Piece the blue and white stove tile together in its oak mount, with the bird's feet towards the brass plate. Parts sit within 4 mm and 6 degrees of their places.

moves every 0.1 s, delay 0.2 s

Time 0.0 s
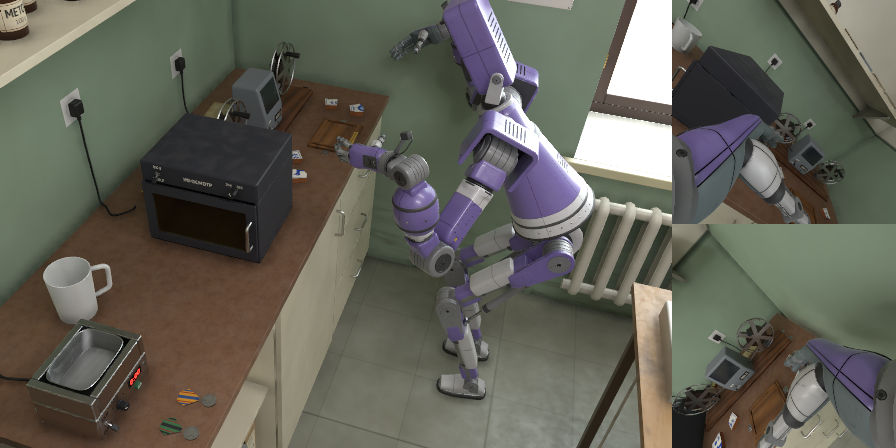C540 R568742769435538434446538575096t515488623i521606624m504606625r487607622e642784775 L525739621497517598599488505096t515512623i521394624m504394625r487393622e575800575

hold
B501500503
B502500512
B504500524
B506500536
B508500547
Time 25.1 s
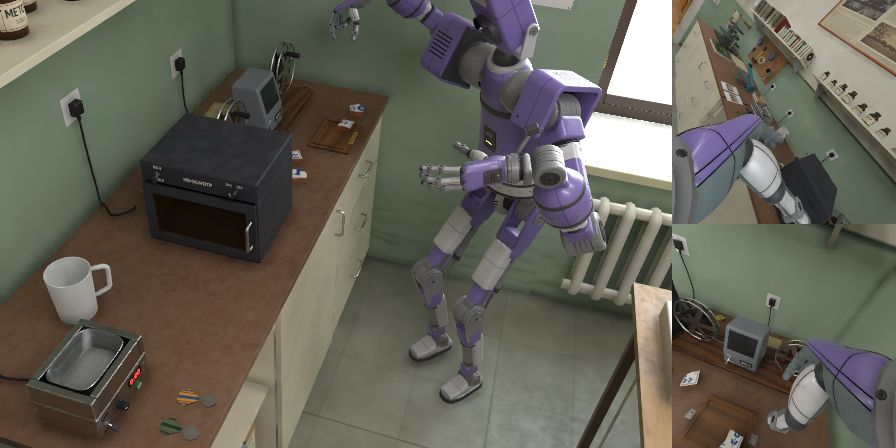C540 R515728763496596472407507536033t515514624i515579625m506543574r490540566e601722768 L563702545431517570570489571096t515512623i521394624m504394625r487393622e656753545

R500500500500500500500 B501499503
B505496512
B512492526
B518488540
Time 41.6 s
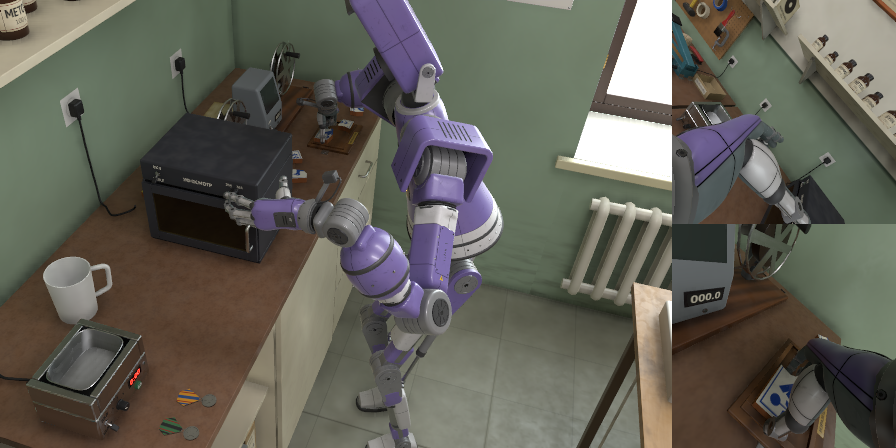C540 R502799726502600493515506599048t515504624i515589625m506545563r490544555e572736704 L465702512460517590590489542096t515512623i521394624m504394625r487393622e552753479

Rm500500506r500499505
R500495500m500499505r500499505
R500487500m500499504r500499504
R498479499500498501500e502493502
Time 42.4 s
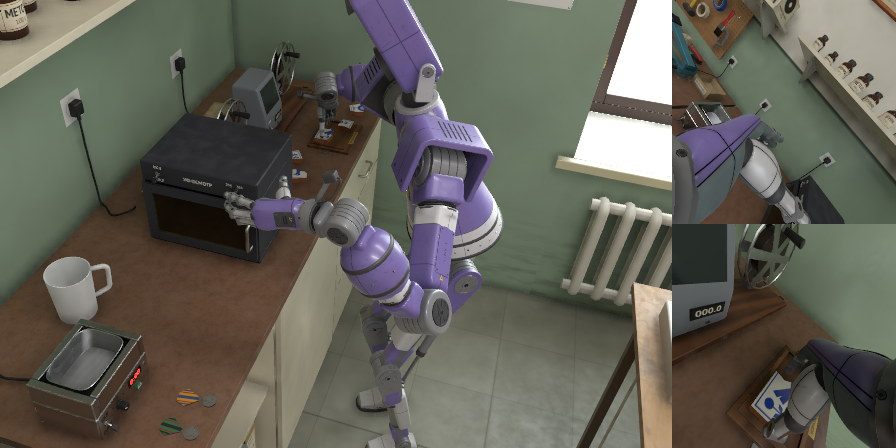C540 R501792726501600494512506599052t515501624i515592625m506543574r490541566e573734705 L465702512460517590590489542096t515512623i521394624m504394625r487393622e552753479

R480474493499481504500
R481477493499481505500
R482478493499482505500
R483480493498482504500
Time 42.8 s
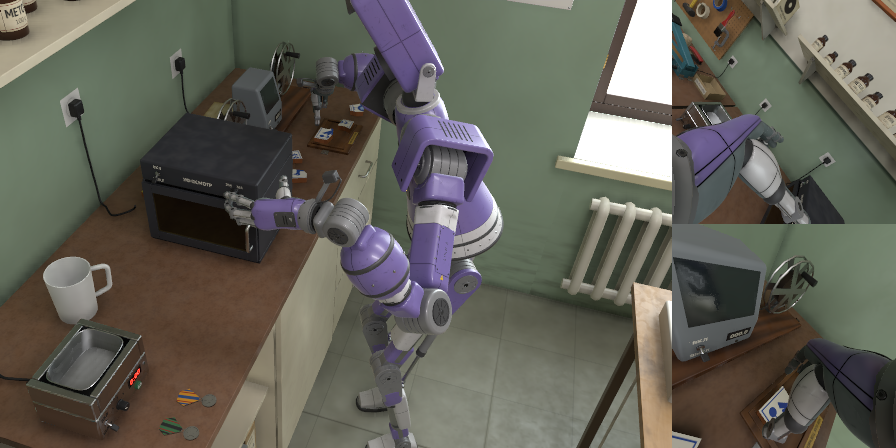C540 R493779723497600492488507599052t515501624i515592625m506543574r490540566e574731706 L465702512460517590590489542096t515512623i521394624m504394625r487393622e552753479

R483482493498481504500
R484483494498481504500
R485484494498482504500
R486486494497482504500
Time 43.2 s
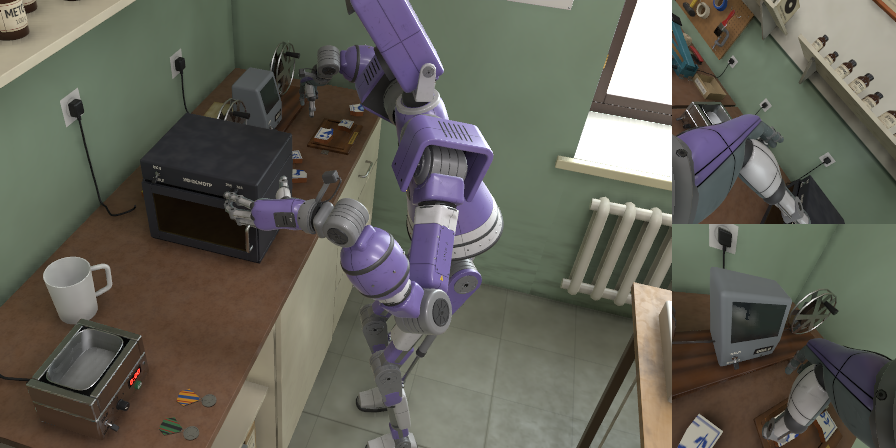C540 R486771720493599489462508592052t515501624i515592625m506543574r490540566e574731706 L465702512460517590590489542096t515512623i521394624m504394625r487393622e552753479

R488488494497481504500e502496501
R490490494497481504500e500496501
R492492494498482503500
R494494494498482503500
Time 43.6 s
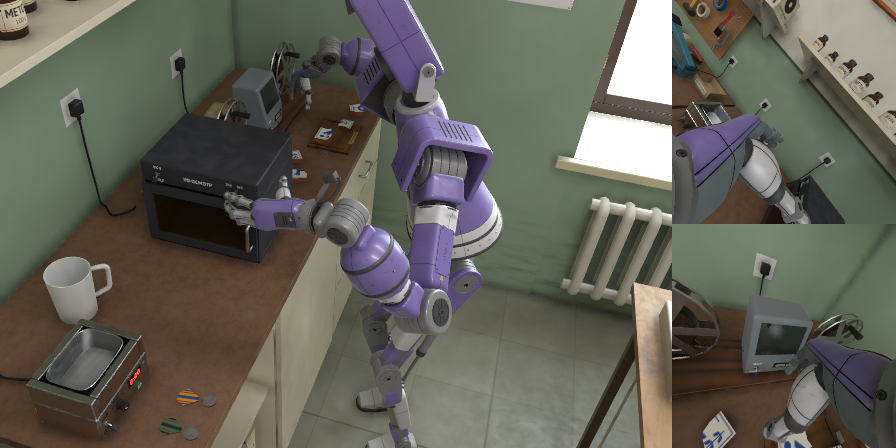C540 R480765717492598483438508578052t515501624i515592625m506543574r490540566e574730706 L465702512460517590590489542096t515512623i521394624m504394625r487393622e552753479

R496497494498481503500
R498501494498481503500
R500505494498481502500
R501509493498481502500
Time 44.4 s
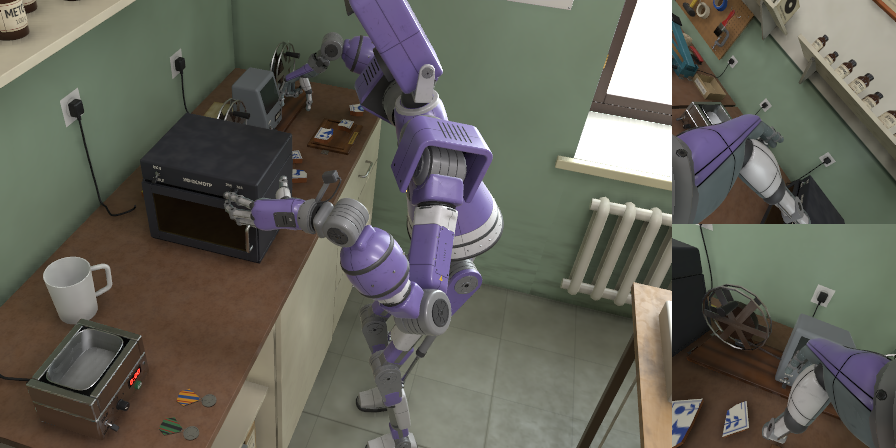C540 R478765711497597474406506534052t515501624i515592625m506543574r490540566e575732705 L465702512460517590590489542096t515512623i521394624m504394625r487393622e552753479

R504525485501481501500
R504528484502481502500e501504498
R503529482503481502500
R502529482503483502500
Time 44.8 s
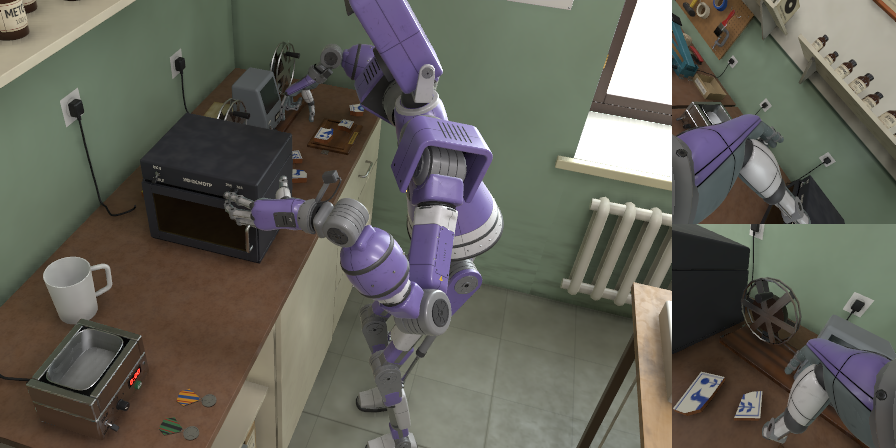C540 R479775706502597475400504507052t515501624i515592625m506543574r490540566e575734704 L465702512460517590590489542096t515512623i521394624m504394625r487393622e552753479

R501526484502486502500
R501522487502488502500
R500515491501492501500
R500509494501495500500
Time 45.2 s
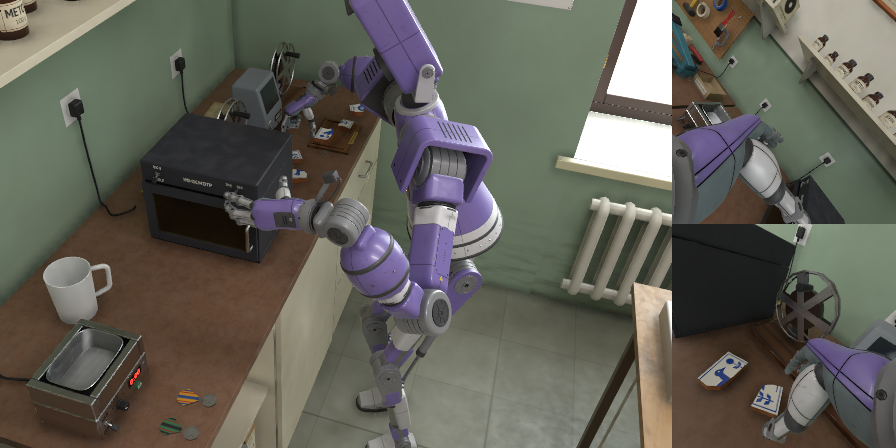C540 R480786699504598480402501482052t515501624i515592625m506543574r490540566e574736704 L465702512460517590590489542096t515512623i521394624m504394625r487393622e552753479

hold
hold
hold
R495509501t500503500i500497500
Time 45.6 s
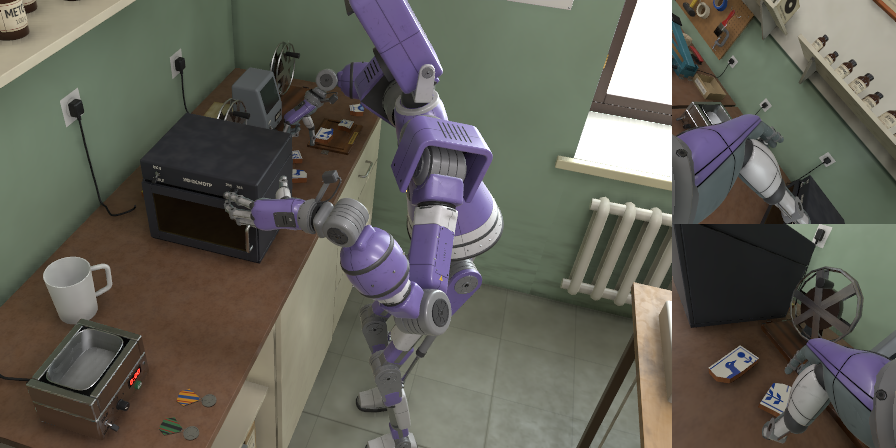C540 R481791696505598482404500474052t515501624i515592625m506543574r490540566e573737704 L465702512460517590590489542096t515512623i521394624m504394625r487393622e552753479

R489518503t500509501i501491501m500500499r500500499
R489521503t500503500i500497500m500500501r500500501
R492519502m500500501r500500501
R496516501500500501500
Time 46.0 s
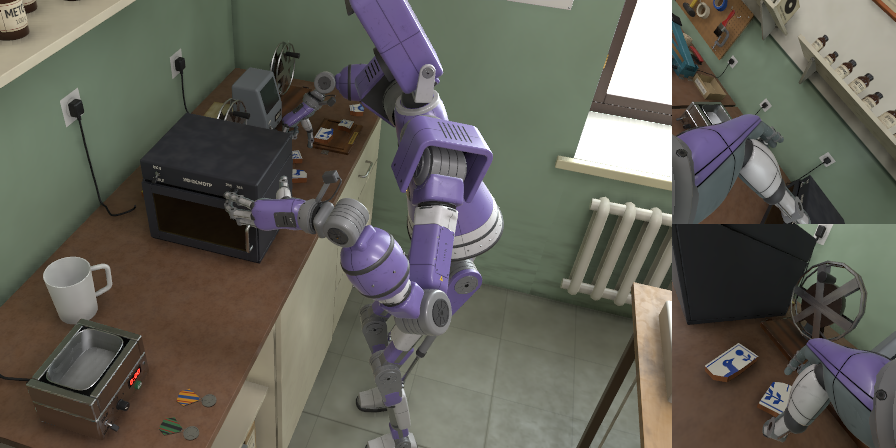C540 R478795696505598482403501474047t516505624i515589625m506543574r490540566e571738704 L465702511460517590590489542096t515512623i521394624m504394625r487393622e552753479

R498512501
R500507500
hold
hold
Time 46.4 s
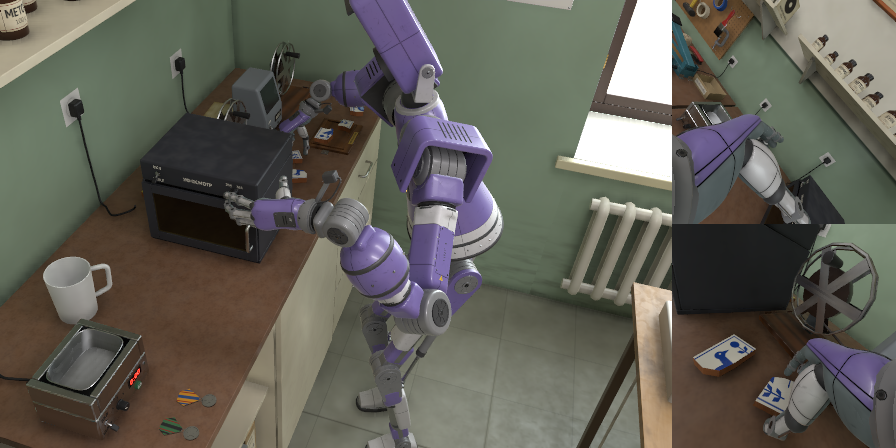C540 R476801697505598482404500474046t516505624i515588625m506543575r490540566e568741704 L465702512460517590590489542096t515512623i521394624m504394625r487393622e552753479

hold
Rt499505500i500494500
hold
Rt500505500i500494500
Rt500504500i500495500
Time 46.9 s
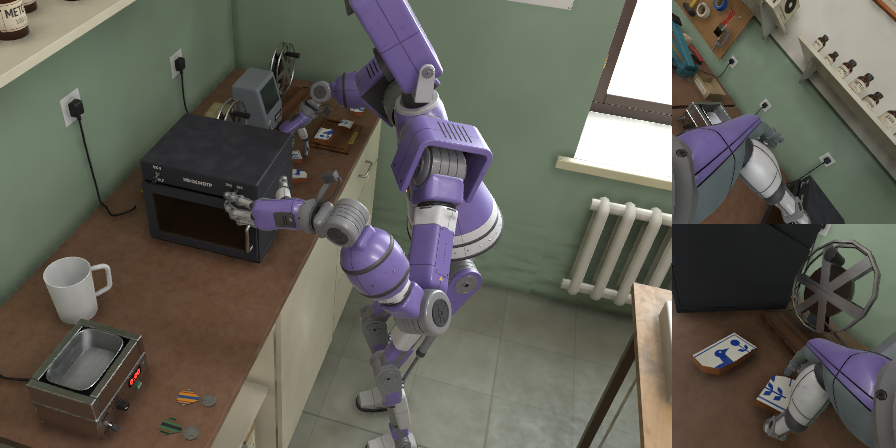C540 R476802697505598482403500474045t515506624i515587625m506543575r490540566e568741704 L465702512460517590590489542096t515512623i521394624m504394625r487393622e552753479

Rt500504500i500495500
Rt500504500i500495500
Rt500504500i500495500
Rt500504500i500499500
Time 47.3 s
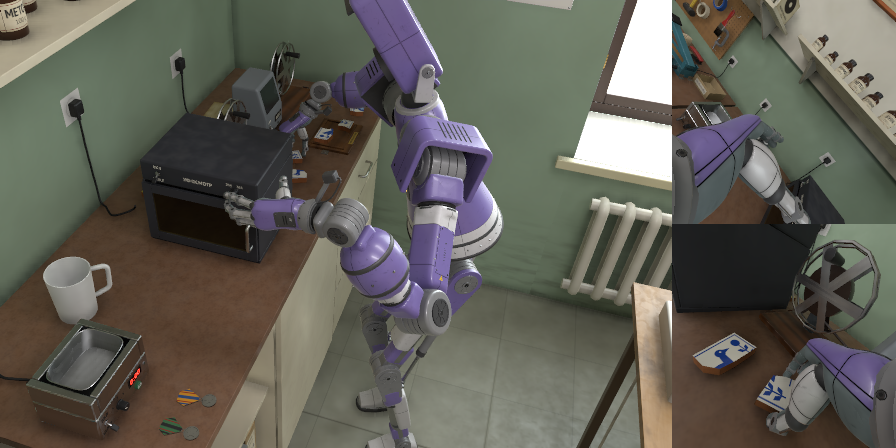C540 R476802697505598482403500474035t515512624i515580625m506543575r490540566e568741704 L465702512460517590590489542096t515512623i521394624m504394625r487393622e552753479

Ri500496500m500500499r500500499
Rt501511499i501489499m500500497r500500497
Rt502517498i502481497
Rt502518497i502482496m500500497r500500497
R501495501500501500500t501521497i502480496m500500497r500500497
R504487501500503500500m500500497r500500497
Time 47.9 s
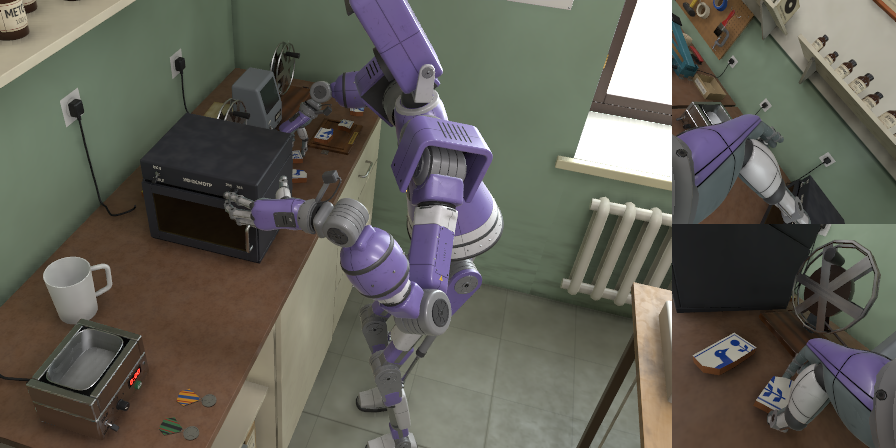C540 R476802697505598482403500474030t515515624i515576625m506543572r490540564e568741704 L465702512460517590590489542096t515512623i521394624m504394625r487393622e552753479

R508482502500507500500m500500497r500500497
R513482505499512500500m500500497r500500497e521493496
R515485508499516500500
R515488509500518500500m500500497r500501498
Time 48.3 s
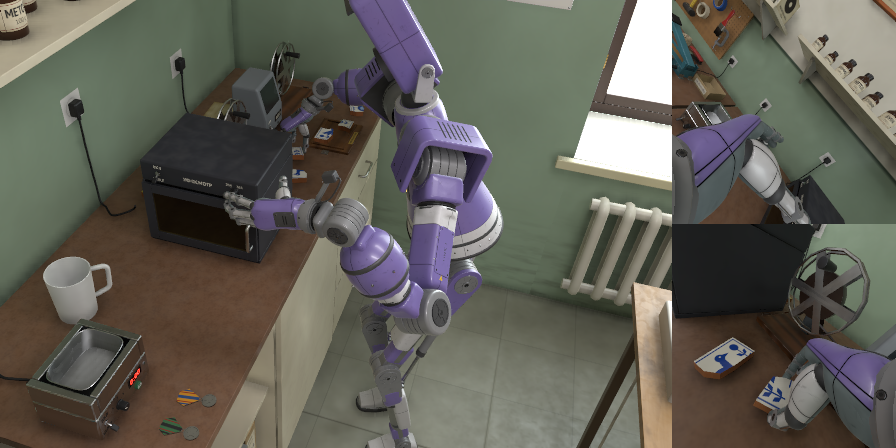C540 R478798698504598482402500479030t515515625i515576625m506543568r490540560e571740703 L465702512460517590590489542096t515512623i521394624m504394625r487393622e552753479

R514490510500519500500
R513492511500520500500
R513493511500520500500m500501498r500501499
R512494511500520500500
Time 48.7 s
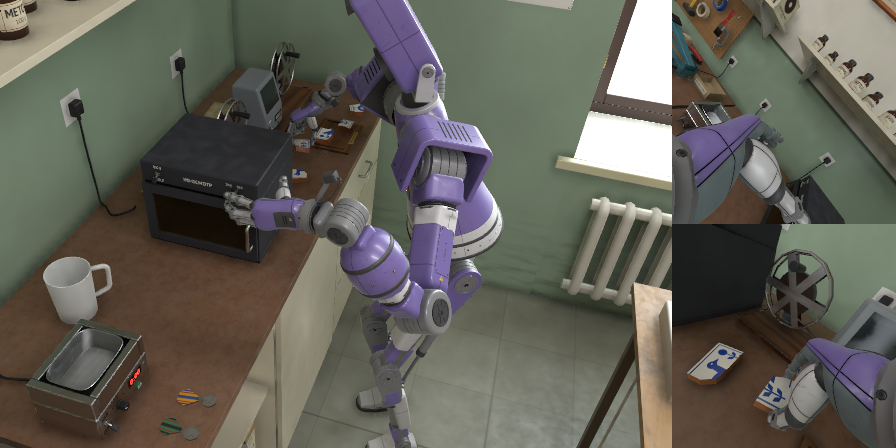C540 R484792701499598481400500504030t515515625i515576625m506544565r490541558e581738699 L465702512460517590590489542096t515512623i521394624m504394625r487393622e552753479

R511495511500519500500
R511495511500519499500m500501499r500501499
R511495511500519499500
R511496512500519500500
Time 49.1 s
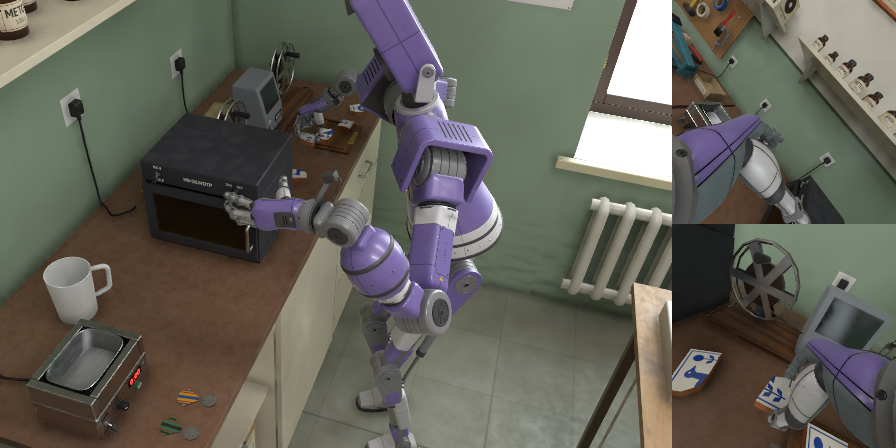C540 R489789706493598482405499532030t515515625i515576625m506545563r490542557e588740694 L465702512460517590590489542096t515512623i521394624m504394625r487393622e552753479

R510497513500520500500
R509497513500520500500
R509498513500519500500
R509499513500519500500
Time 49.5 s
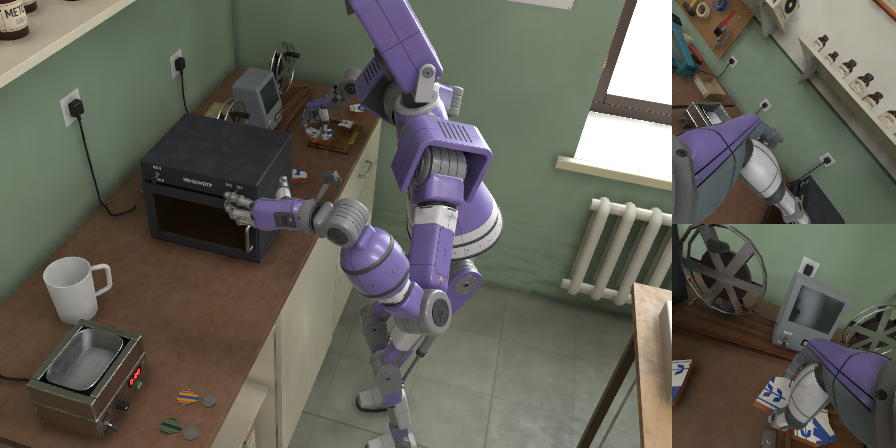C540 R493788711489598484418500557031t515515625i515576625m506545562r490543556e592744689 L465702512460517590590489542096t515512623i521394624m504394625r487393622e552753479

R508499513500519499500
R508499513500520499500
R508500513501519500500
R508501511501519500500
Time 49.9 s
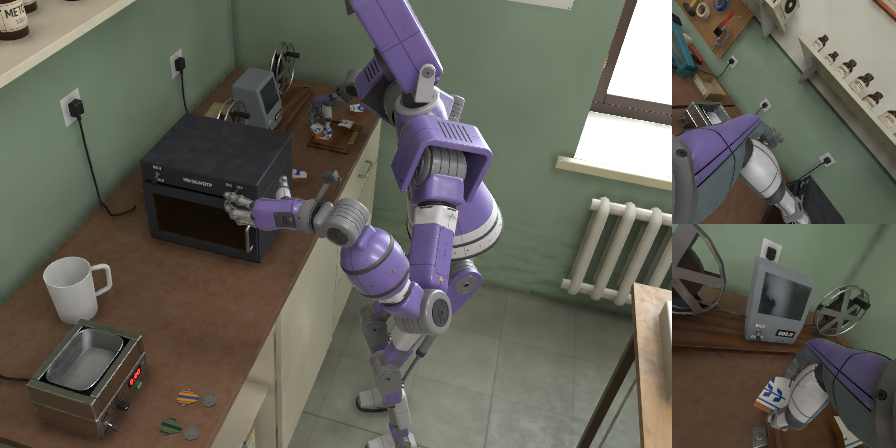C540 R497787717485598487437500578031t515515625i515576625m506545562r490543556e592749685 L465702512460517590590489542096t515512623i521394624m504394625r487393622e552753479

R508502509500519499500
R509502507500520499500
R510503505500519500500
R511504503500519500500e495510493
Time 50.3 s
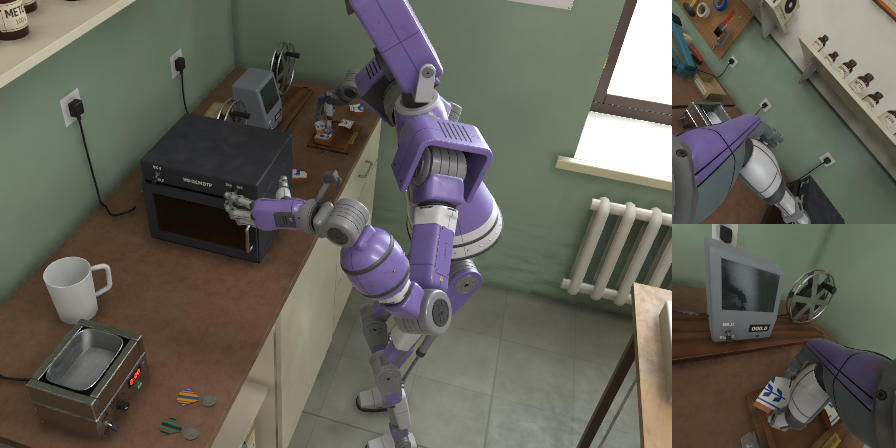C540 R500787722482598493462500592031t515515625i515576625m506545562r490543556e590755682 L465702512460517590590489542096t515512623i521394624m504394625r487393622e552753479

R511504502500519500500e495509493
R512505500500520500500e494510492
R513505497500520500500
R514506495500519499500
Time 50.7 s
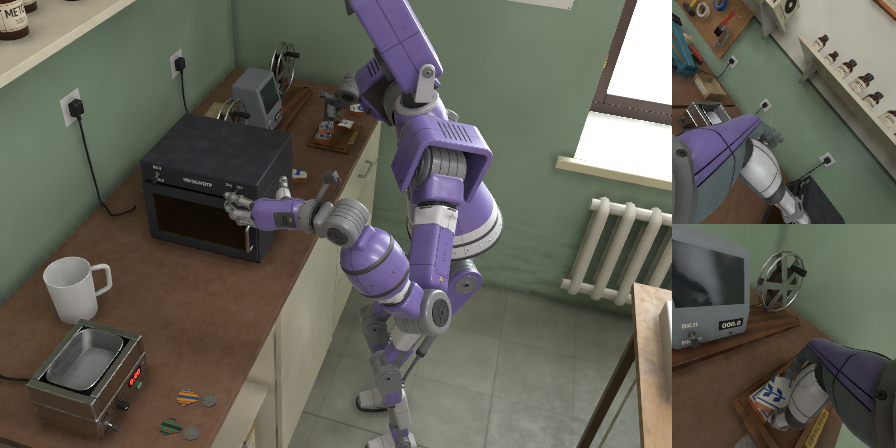C540 R505789723481598498489500599031t515515625i515576625m506545562r490543556e587759678 L465702512460517590590489542096t515512623i521394624m504394625r487393622e552753479

R513505494501518500500
R512504494501515500500
R510504494500512500500
R508503496500509499500
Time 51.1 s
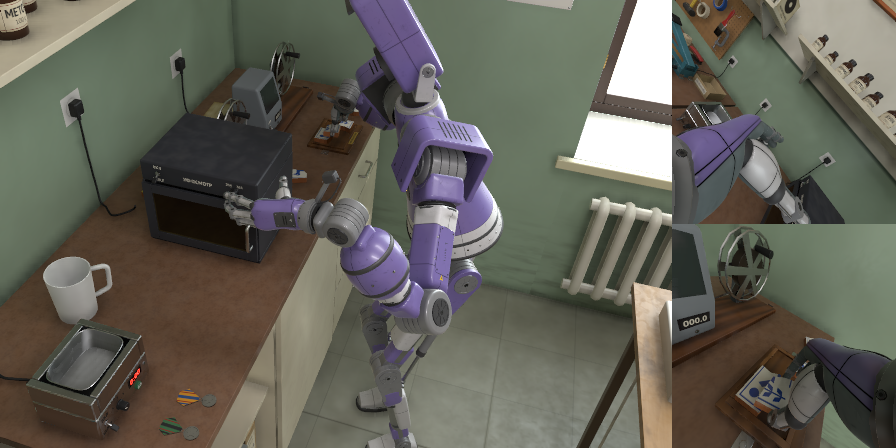C540 R510791722481598503517500599031t515515625i515576625m506545562r490543556e585764674 L465702512460517590590489542096t515512623i521394624m504394625r487393622e552753479

R504501498500506499500
R501500499
hold
hold
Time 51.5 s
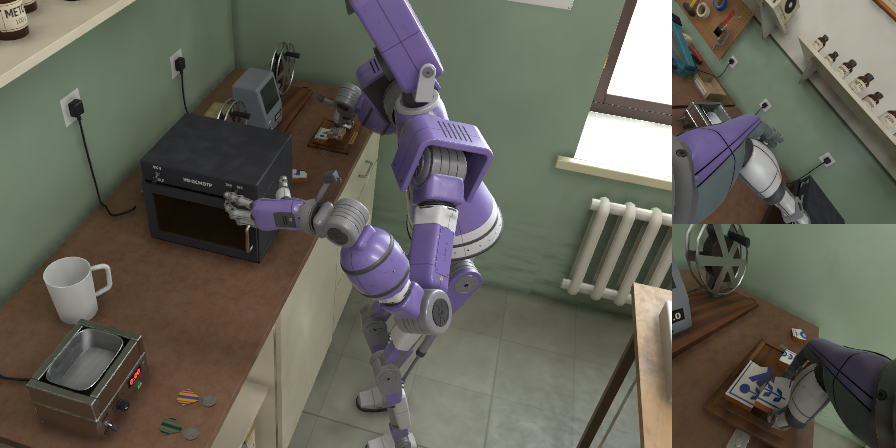C540 R513792720482598506531499595031t515515625i515576625m506545562r490543556e584766671 L465702512460517590590489542096t515512623i521394624m504394625r487393622e552753479

R501504500500499501500
R502509500500498501500
R502512500
R501512500500499500500
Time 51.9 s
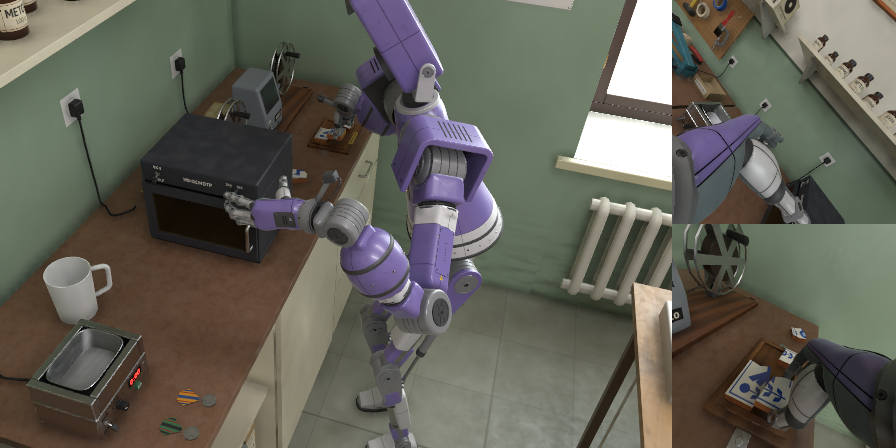C540 R514794720481598506530500595031t515515625i515576625m506545562r490543556e584767670 L465702512460517590590489542096t515512623i521394624m504394625r487393622e552753479

R500510500e503499498
R500508499e503499499
R500505499
R501504499
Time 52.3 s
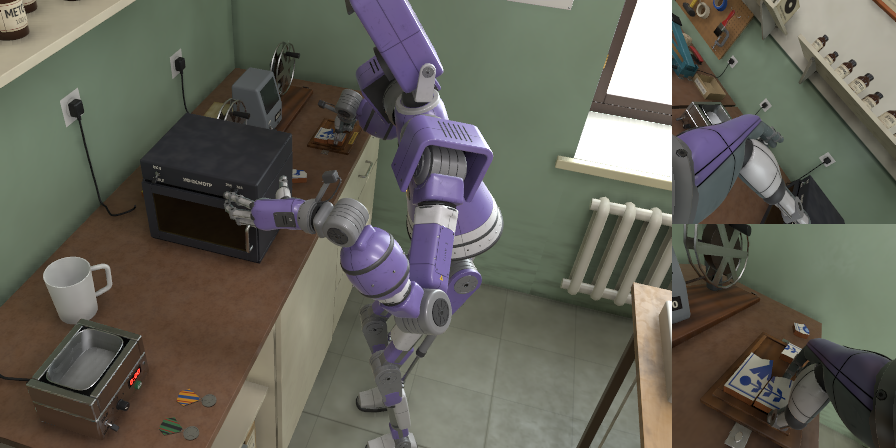C540 R514798720481598506529500596031t515515625i515576625m506545562r490543556e586767668 L465702512460517590590489542096t515512623i521394624m504394625r487393622e552753479

hold
hold
Rt500515497i502485497
Rt500505499i501495499
Rt500499500i500501500
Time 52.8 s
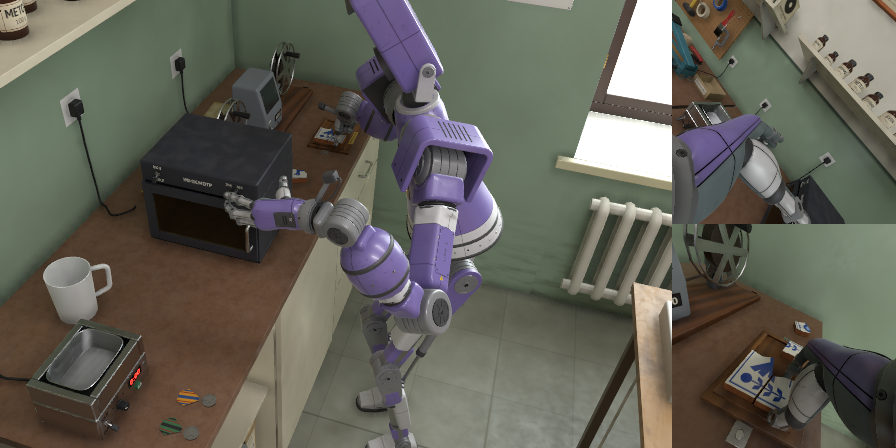C540 R514799720481598506529500596031t515515625i515576625m506545562r490543556e586767668 L465702512460517590590489542096t515512623i521394624m504394625r487393622e552753479

Rt500499500i500501500
Rt500498500i500501500
Rt500497500i500502500
Rt500495500i500505500m500499502r500499502
Rt500497500m500499505r500499505
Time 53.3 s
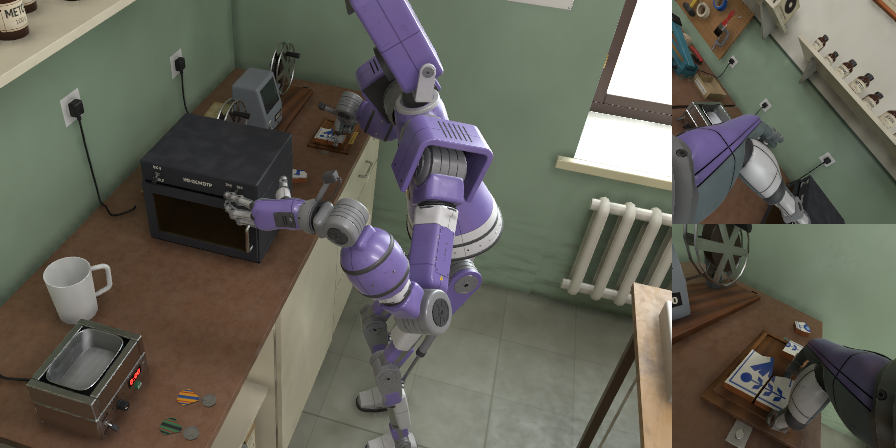C540 R514800720481598506529500596034t515513624i515579625m506545562r490543556e586767668 L465702512460517590590489542096t515512623i521394624m504394625r487393622e552753479

Rt500499500i500502500m500500506r500499505
Rt500501500m500500506r500499506
R500499500m500500506r500499505
R500491500m500499505r500499504
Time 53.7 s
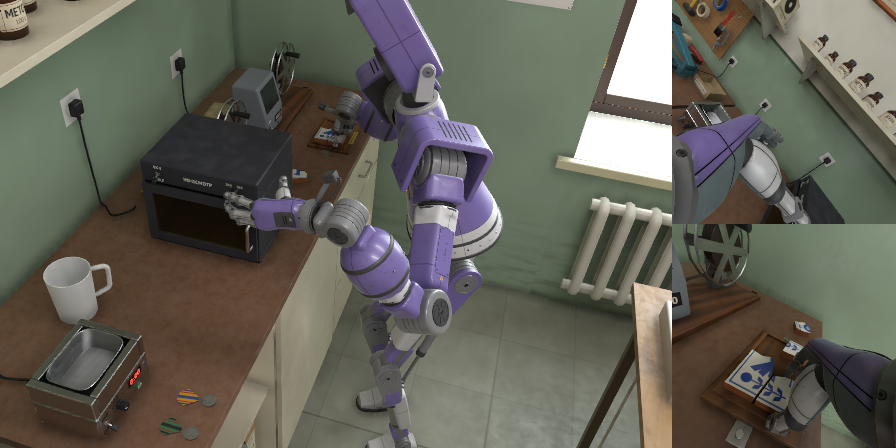C540 R514800720481598506529500596039t515510624i515583625m506545568r490541561e586767668 L465702512460517590590489542096t515512623i521394624m504394625r487393622e552753479

R501482502
R504478509501503502500
R509479518502507504500m500500501
R514485528503512507500
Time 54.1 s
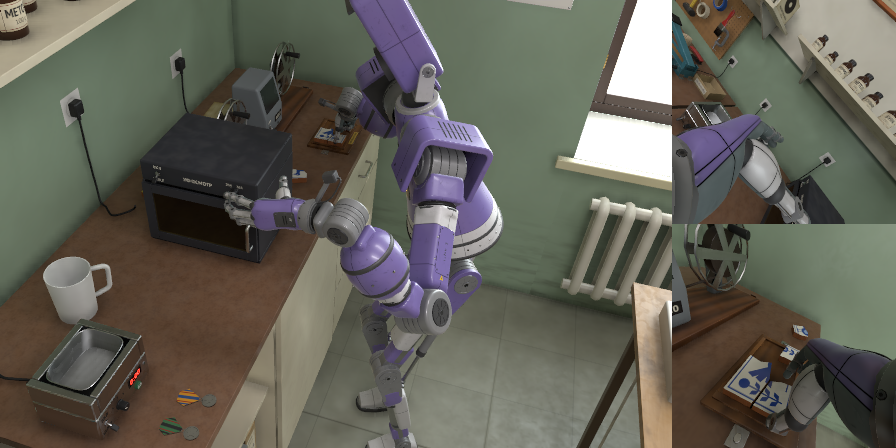C540 R514795721481598506529500596038t515511624i515583625m506544574r490540566e586766669 L465702512460517590590489542096t515512623i521394624m504394625r487393622e552753479

R517491536504515508500e500500500
R519496539505517509500e498501500
R519498540506517509500
R518500537506517508500
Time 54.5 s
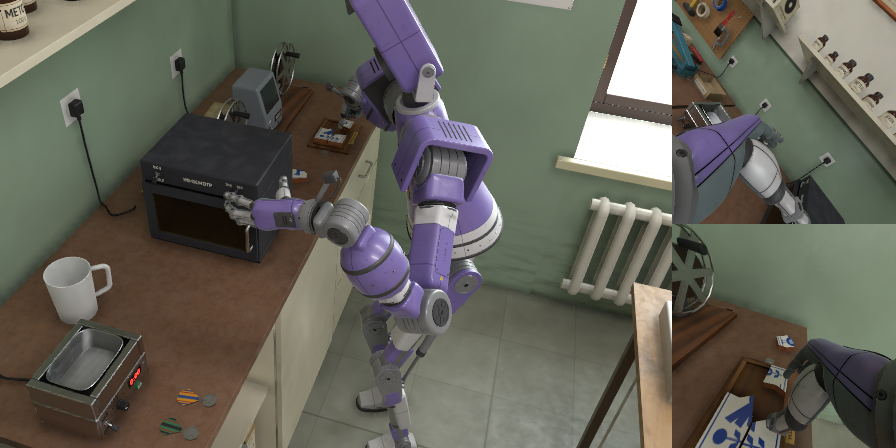C540 R520789733473595515546499589038t515511624i515583625m506544574r490540566e585766669 L465702511460517590590489542096t515512623i521394624m504394625r487393622e552753479

R516501536506517507500
R515503535507517507500
R513504533508517507500e486505503
R511505529508518506500e484505504
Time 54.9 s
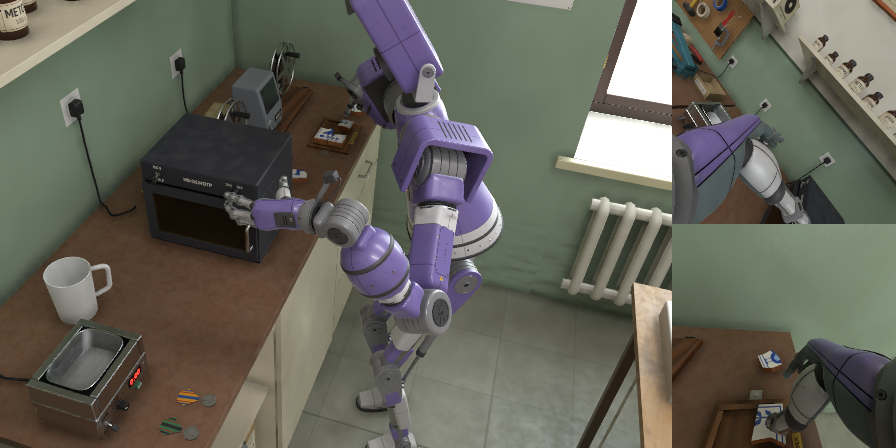C540 R527789749468590530566499575038t515511624i515583625m506544574r490540566e582768670 L465702512460517590590489542096t515512623i521394624m504394625r487393622e552753479

R509506526507518505500e481506505
R505507521507518504500e478507505
R502507517506518503500e475506506
R500507514505519502500e472504508
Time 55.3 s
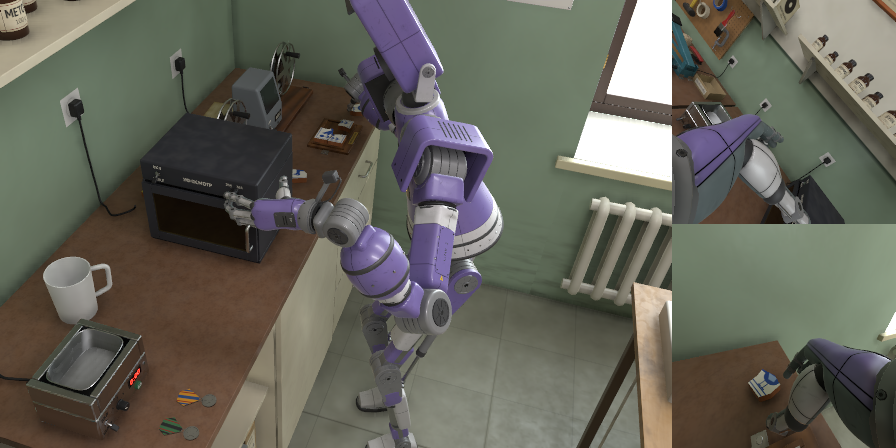C540 R532791762470583546583499555038t515511624i515583625m506544574r490540566e576770671 L465702512460517590590489542096t515512623i521394624m504394625r487393622e552753479

R498506511504520502500e470502510
R496503508502520501500
R495500506500519500500
R495497505499519500500
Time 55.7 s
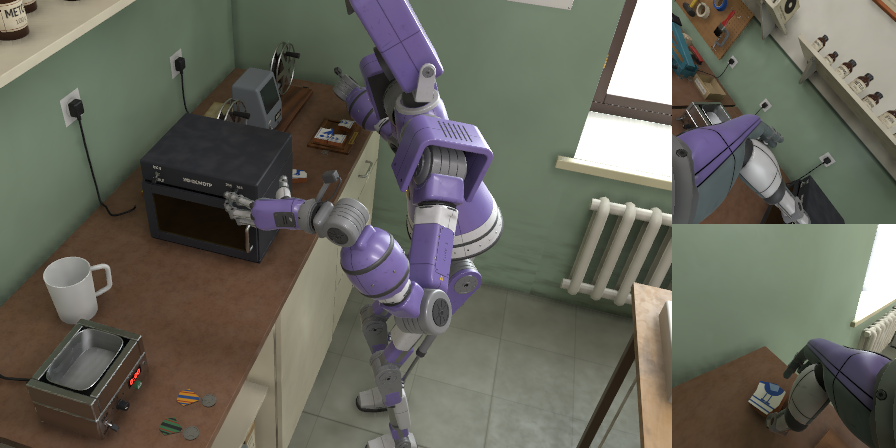C540 R532794768482579559595499530038t515511624i515583625m506544574r490540566e564772674 L465702512460517590590489542096t515512623i521394624m504394625r487393622e552753479

R496496505498519500500
R496495505497517500500
R497495505497515500500
R498496503498511501500
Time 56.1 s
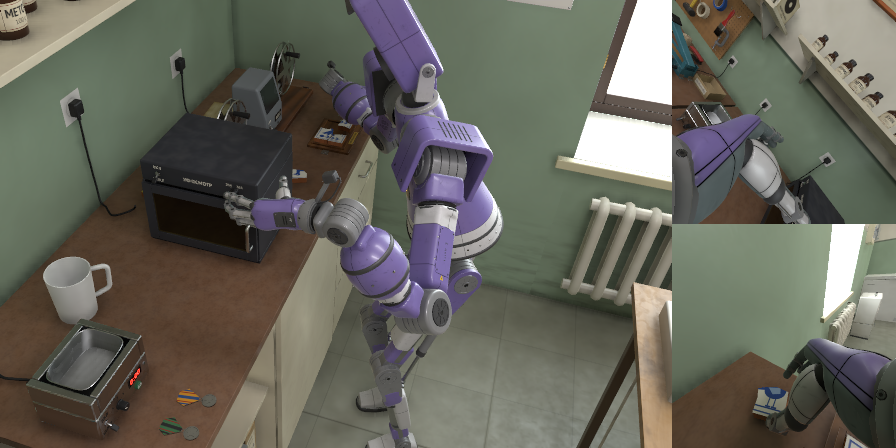C540 R531792770499580560600499503038t515511624i515583625m506544574r490540566e551770680 L465702512460517590590489542096t515512623i521394624m504394625r487393622e552753479

R499497502499507501500
hold
R500499501
hold
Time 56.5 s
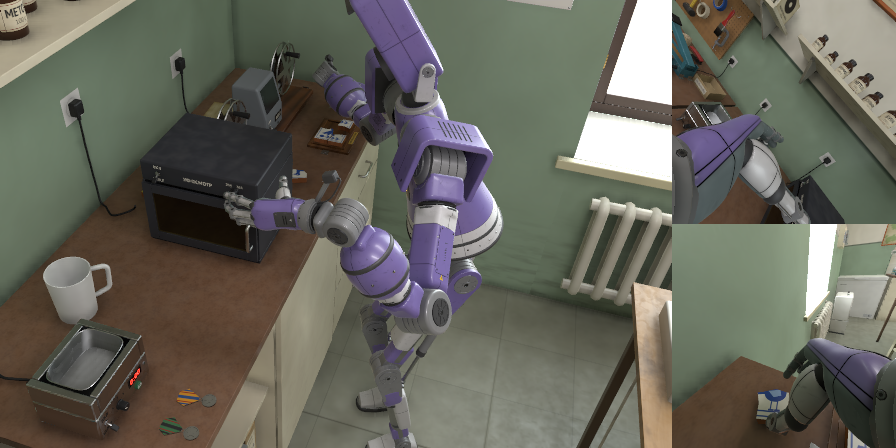C540 R530791772506582557599500489038t515511624i515583625m506544574r490540566e542766685 L465702512460517590590489542096t515512623i521394624m504394625r487393622e552753479

hold
R501509506t500497500i500503500
R502518511499500500500t500496500i500504500
R502522511i500504500
R502520508
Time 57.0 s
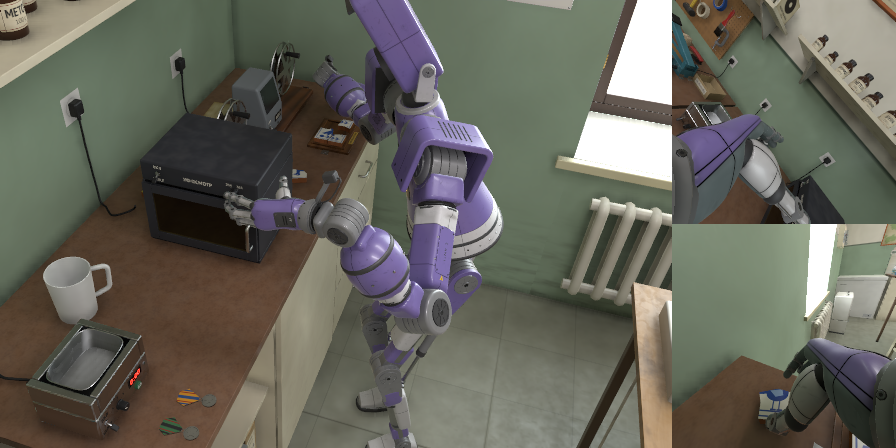C540 R531793773506582557599500489040t515509624i515584626m506544574r490540566e542766686 L465702511460517590590489542096t515512623i521394624m504394625r487393622e552753479

R501517504
R501512501
R500507500
R500503500
